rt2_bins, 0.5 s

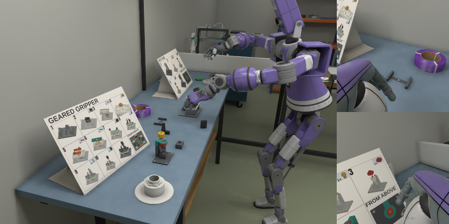R 497 -370 226, 66 24 -71, 34 -94 0, 30, tips 16 16 107, 16 78 108, 6 44 74, -10 40 66. L 672 232 100, 21 -53 -82, -93 -38 0, 18, tips 15 -24 124, 15 -70 126, 7 -43 74, -10 -40 66. Base. Camera 845 1620 657, -4 -92 -39, -100 4 0

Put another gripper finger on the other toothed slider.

0 128 128 128 128 128 128 176 128 128 128 128 128 128 128 128 128 128 128 128 129 134 126 127 128 135 209 128 128 128 128 128 128 128 128 128 128 128 128 128 128 128
